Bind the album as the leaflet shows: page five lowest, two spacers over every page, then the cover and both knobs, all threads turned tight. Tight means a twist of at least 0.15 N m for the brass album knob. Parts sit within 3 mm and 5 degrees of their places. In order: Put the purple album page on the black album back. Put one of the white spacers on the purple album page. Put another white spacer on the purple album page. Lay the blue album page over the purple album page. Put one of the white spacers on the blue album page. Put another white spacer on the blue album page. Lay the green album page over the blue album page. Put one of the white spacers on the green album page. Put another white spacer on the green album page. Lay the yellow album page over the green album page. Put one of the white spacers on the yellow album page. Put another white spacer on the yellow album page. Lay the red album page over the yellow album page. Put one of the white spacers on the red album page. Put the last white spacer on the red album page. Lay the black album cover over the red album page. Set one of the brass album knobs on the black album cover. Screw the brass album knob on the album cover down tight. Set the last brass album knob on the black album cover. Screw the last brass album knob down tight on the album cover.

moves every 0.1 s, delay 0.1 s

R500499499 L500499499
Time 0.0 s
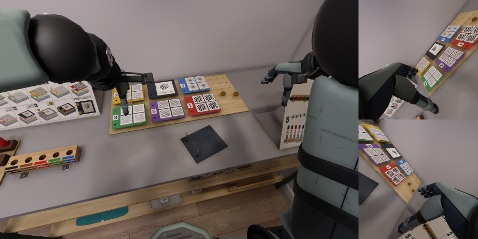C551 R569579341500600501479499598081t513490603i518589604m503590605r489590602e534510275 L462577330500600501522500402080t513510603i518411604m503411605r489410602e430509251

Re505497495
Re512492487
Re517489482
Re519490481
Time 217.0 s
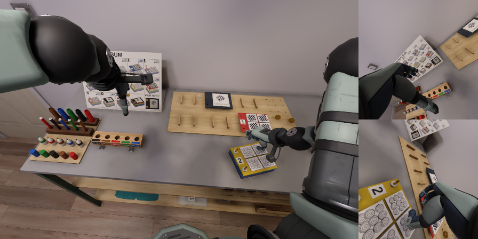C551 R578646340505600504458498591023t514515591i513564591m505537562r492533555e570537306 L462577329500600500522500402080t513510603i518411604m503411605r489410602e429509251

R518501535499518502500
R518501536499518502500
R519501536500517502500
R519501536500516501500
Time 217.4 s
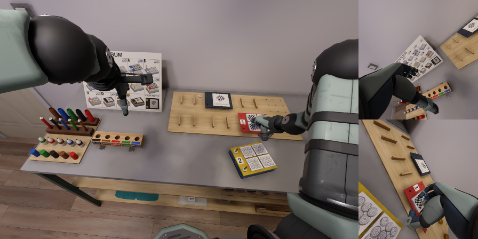C551 R587647359502600502487498599023t514515591i513564591m505537562r492533555e569541308 L462577329500600500522500402080t513510603i518411604m503411605r489410602e429509251

R518501534500516501500
R515500529500513501500
R512500523500509501500
R507500513500505501500
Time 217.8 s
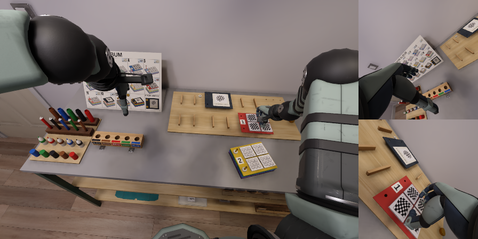C551 R594647372500600501505499600023t514515591i513564591m505537562r492533555e570547311 L462577329500600500522500402080t513510603i518411604m503411605r489410602e429509251

hold
hold
hold
R499498499
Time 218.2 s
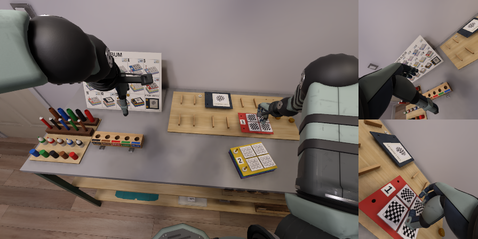C551 R595647374499600501508499600023t514515591i513564591m505537562r492533555e570548311 L462577329500600500522500402080t513510603i518411604m503411605r489410602e429509251

hold
Rt500495505i500508503m500501506r500500502
Rt500482510i500524505m498514524r499503516
Rt500469508i503536501m498546534r498529539
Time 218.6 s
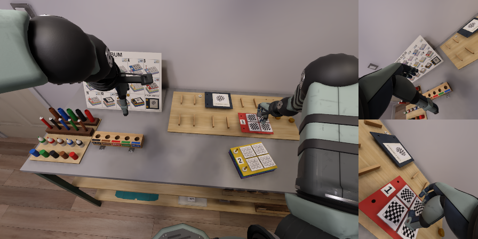C551 R595647374499600501508499600035t514509597i513574595m505539572r491533560e570548311 L462577329500600500522500402080t513510603i518411604m503411605r489410602e429509251

Rt499462495i505533496m498565522r497561535
Rt497471488i504519494m500559502r499572512
Rt498485489i502510495
Rt500495494
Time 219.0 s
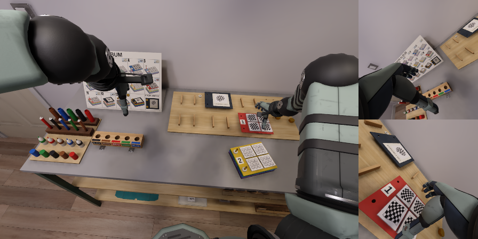C551 R595647374499600501508499600081t512470591i517607591m503608593r489604592e570548311 L462577329500600500522500402080t513510603i518411604m503411605r489410602e429509251

Rr500507496
R499502499t501502502i500498502m500497503r500498502
R500512500t500504504i500495504m500495504r500496504
R501519500501500499500t500504504
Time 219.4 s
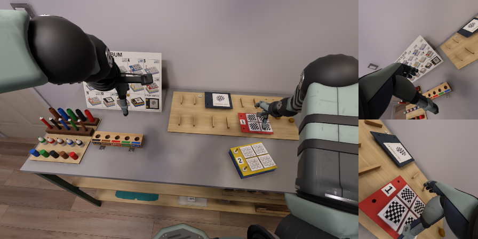C551 R595650374499600501508499600081t513471591i517607592m503608594r489607591e571550312 L462577329500600500522500402080t513510603i518411604m503411605r489410602e429509251

R500518500t500501501i501500500m500499500
R499513499t500498498i500501500m500500501
R499509499t500501500i500499501m500499501
R499506499t500501501i500499501
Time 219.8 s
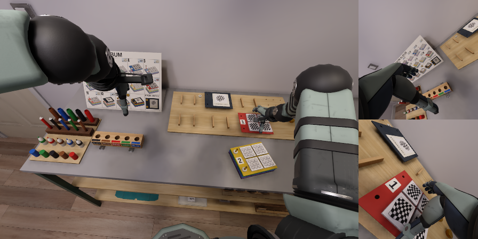C551 R595657375500600502508498600081t513472592i518606593m503606595r490606592e571555313 L462577329500600500522500402080t513510603i518411604m503411605r489410602e429509251

Rt500499499
Rt500501501
Rt500502501i500497501m500499500
Rt500501501i500499501m501500500
Rt500501501i500499501m500499501
Rt500504502i500498501m500498500
Rt499500500i500501500m499500500
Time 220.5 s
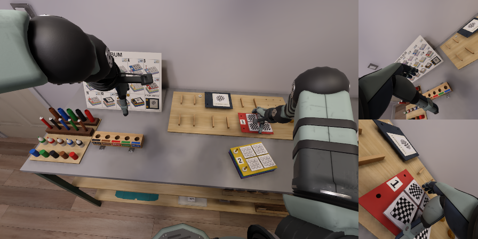C551 R595658375500600502508498600081t513474594i518604595m504604596r490606592e571556314 L462577329500600500522500402080t513510603i518411604m503411605r489410602e429509251

Rt500499500i500501500
Rt500498499
Rm500501500
hold
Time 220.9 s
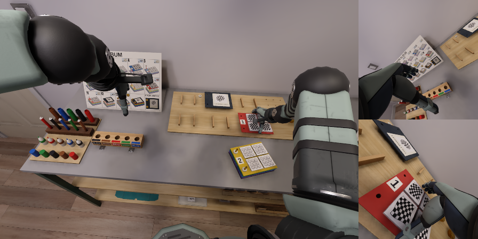C551 R595658375500600502508498600081t513474594i518604595m503605596r490606592e571556314 L462577329500600500522500402080t513510603i518411604m503411605r489410602e429509251

Ri500497502m501499501r500499501
Rt500504503i500494504m501495503r500495503
Ri500493504m500494504r500494504
Rt500504503i500494504m500495504r500495504
R499499498m500495504r500495503
Rt500503502m500495503r500496502
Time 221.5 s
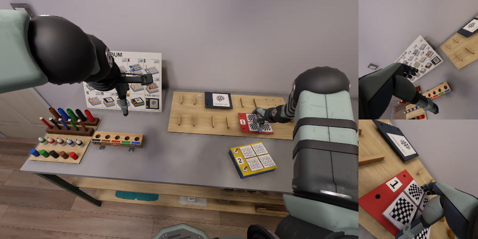C551 R595657375500600502508498600081t513477597i518598599m503601600r490600597e571556314 L462577329500600500522500402080t513510603i518411604m503411605r489410602e429509251

Rt500501500m500497500r500495503
Rt500504501i500496501m500497500r500496503
Rm500497500
Rt500507503i500493503m500495502r500498501
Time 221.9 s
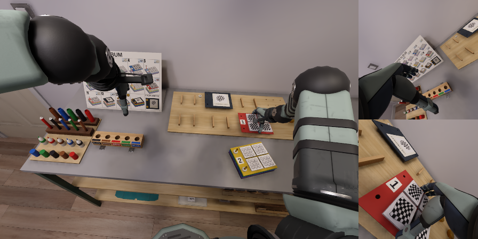C551 R595657375500600502507498600081t513480598i518596600m503599600r490596600e571556314 L462577329500600500522500402080t513510603i518411604m503411605r489410602e429509251

Ri500493503m500494502r500496501
Rt499506502i500492503r500495502
Rt499507503i500492503r500496501
Rr500502499
Rt499505502i500494503r499505498
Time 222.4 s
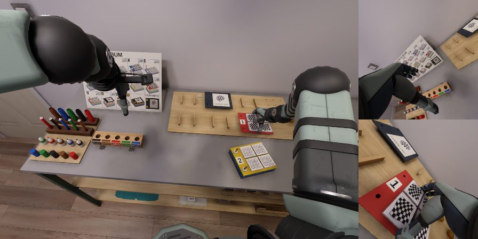C551 R595657375500600502507498600081t513480598i518596600m503598600r490596599e571555314 L462577329500600500522500402080t513510603i518411604m503411605r489410602e429509251

Rr498505498
Ri500494502r498505498
Rr499505497
Rr500505497
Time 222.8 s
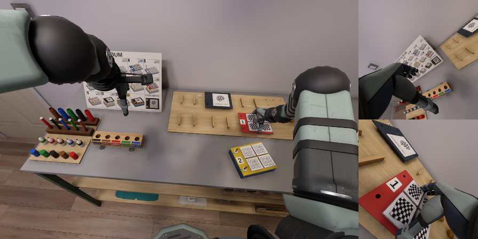C551 R595657375500600502507498600081t513480598i518596600m503598600r488603597e571555314 L462577329500600500522500402080t513510603i518411604m503411605r489410602e429509251

Rr500505497
Rr500505497
hold
hold
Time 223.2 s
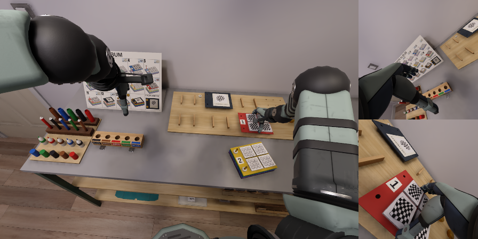C551 R595657375500600502508498600081t513480598i518596600m503598600r488609593e571555314 L462577329500600500522500402080t513510603i518411604m503411605r489410602e429509251

R499496498
R499491498
R499484498
R497479494500499500500
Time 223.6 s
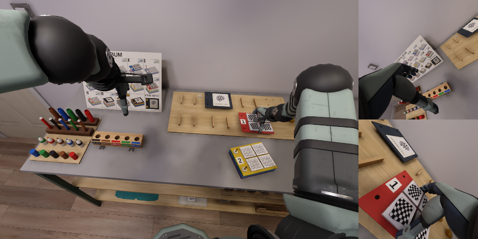C552 R595654374500600502508498600081t513479597i518595601m503597601r488609592e571552312 L462577329500600500522500402080t513510603i518411604m503411605r489410602e429509250

R494481481500497500500
R491486467500494500500
R488490457499492500500
R487491451499490500500
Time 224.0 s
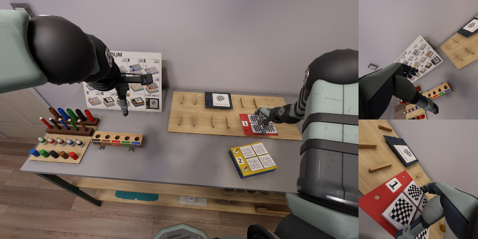C551 R592648362500600501499499600081t513479597i518595601m503597601r488609592e570542309 L462577329500600500522500402080t513510603i518411604m503411605r489410602e429509251

R487492449500489500500e501484490
R487493450500490500500
R488495453499491500500
R489498457499492500500
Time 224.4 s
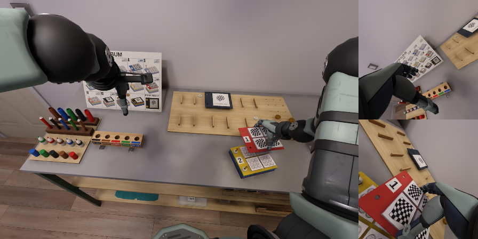C551 R586645340500600501484499599081t513479597i518595601m503597601r488609592e572536304 L462577329500600500522500402080t513510603i518411604m503411605r489410602e429509251

R491501465500494500500
R493502474500495500500
R496501486
R498499495
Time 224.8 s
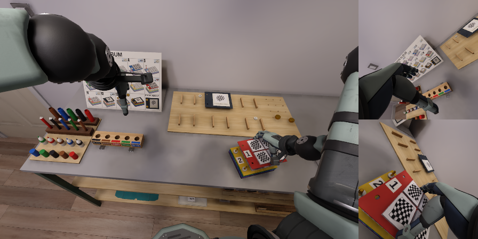C551 R583646329501600501477499597081t513479597i518595601m503597601r488609592e576535302 L462577330500600500522500402080t513510603i518411604m503411605r489410602e429509251

hold
hold
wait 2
R500500499
hold
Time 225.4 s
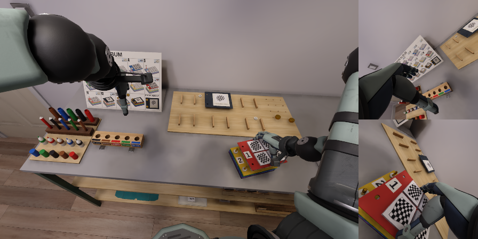C551 R583645329500600501477500597081t513479597i518595601m503597601r488609592e576535302 L462577329500600500522500402080t513510603i518411604m503411605r489410602e429509251

R500500499
hold
hold
hold
R491497496501500501500
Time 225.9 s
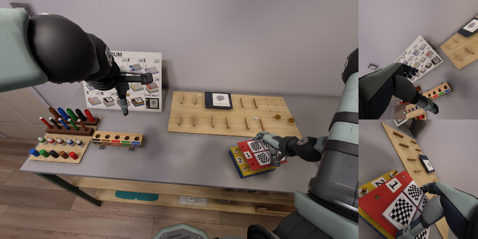C551 R584646329500600501477500597081t513479597i518595601m503597601r488609592e576535302 L462577329500600500522500402080t513510603i518411604m503411605r489410602e429509251

R484496493502500501500
R485497494
R490500497
R495502498
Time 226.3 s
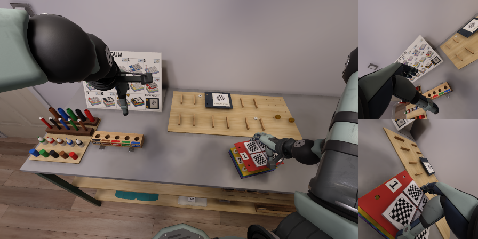C551 R578645327500600502477498597081t513479597i518595601m503597601r488609592e575534302 L462577330500600500522500402080t513510603i518411604m503411605r489410602e429509251

R499502499
R500501499
R500501498
R499503498
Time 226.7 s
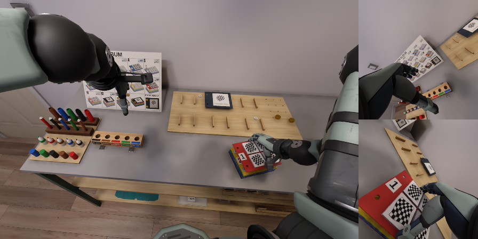C551 R578646327499600502477498597081t513479597i518595601m503597601r488609592e576535302 L462577329500600500522500402080t513510603i518411604m503411605r489410602e429509251

R499505499
R500504499
hold
R499499499
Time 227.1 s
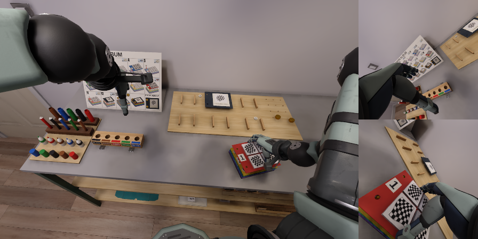C551 R578648327499600502477498597081t513479597i518595601m503597601r488609592e577537303 L462577329500600500522500402080t513510603i518411604m503411605r489410602e429509251

hold
hold
hold
hold
R499499499
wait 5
R500500499
R500501499
